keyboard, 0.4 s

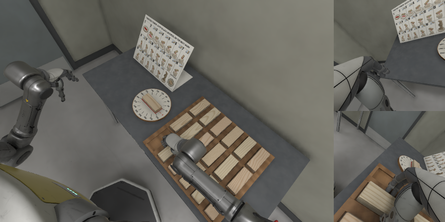R 22 831 274, 0 100 0, -65 0 76, 49, tips 13 18 134, 26 84 136, 7 83 136, -11 44 71. L -458 638 505, 0 100 -1, -11 -1 -99, 104, tips 9 10 133, 25 -112 135, 6 -113 135, -11 -113 131. Base. Camera 1587, 0 86 52, 100 -1 0

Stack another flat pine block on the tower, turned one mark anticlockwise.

R> x19 thumb 1 20 -5 index -1 -10 -2 middle 0 -10 -4 ring 0 0 -2
